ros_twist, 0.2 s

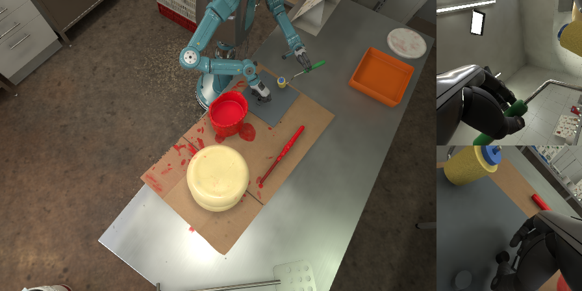R 340 -428 27, -1 0 -100, 97 -25 -1, 18, tips 17 24 106, 17 70 108, 6 44 74. L 524 -234 136, 70 -66 -26, 15 50 -85, 16, tips 16 -29 124, 22 -60 125, 4 -60 125. Base. Camera 337 -1195 1160, -9 35 -93, 94 35 4

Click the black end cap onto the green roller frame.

right_twist: {linear: {x: 0.002, y: -0.001, z: -0.055}, angular: {x: 0.00, y: 0.00, z: 0.00}}
right_gripper: {position: 0.019}
right_thumb: {thumb_x: 0.000, thumb_y: 0.000, thumb_z: 0.000}
right_index: {index_x: 0.000, index_y: 0.000, index_z: 0.000}
right_middle: {middle_x: 0.000, middle_y: 0.000, middle_z: 0.000}
left_twist: {linear: {x: 0.000, y: 0.000, z: 0.000}, angular: {x: 0.00, y: 0.00, z: 0.00}}
left_gripper: {position: 0.001}
left_thumb: {thumb_x: 0.000, thumb_y: 0.000, thumb_z: 0.000}
left_index: {index_x: 0.000, index_y: 0.000, index_z: 0.000}
left_middle: {middle_x: 0.000, middle_y: 0.000, middle_z: 0.000}
cmd_vel: {linear: {x: 0.000, y: 0.000}, angular: {z: 0.00}}
